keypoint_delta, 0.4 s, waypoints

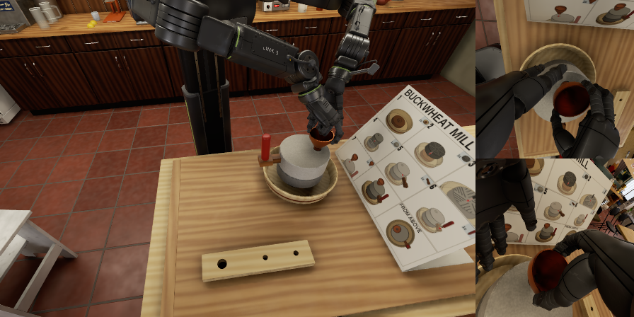R 232 442 508, -1 100 -1, 80 1 -61, 60, tips 13 4 105, 20 76 105, 5 77 105, -9 36 47, -18 35 43. L 235 405 539, -58 28 -77, -16 -96 -22, 40, tips 58 -74 73, 29 -122 79, 5 -131 83, -19 -123 80, -41 -103 70. Base. Camera 633, -2 73 69, 100 2 0

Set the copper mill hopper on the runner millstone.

R500513501512500490490499507t501519498i499491500m500490499r501499501l501498502 L500499499500505502499497500t500500500i500499498m500499498r500500499l500500499 B500500499
